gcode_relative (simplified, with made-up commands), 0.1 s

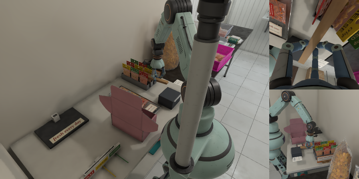R 380 -314 120, -12 4 -99, -3 -100 -4, 20, tips 0 -25 147, 12 10 143, -10 10 144. Base. Camera -147 589 837, 49 -61 -62, -77 -64 1

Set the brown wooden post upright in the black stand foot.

G91 G1 X0.2 Y0.7 Z18.6 A0.0 B0.0 C0.0 S5.0
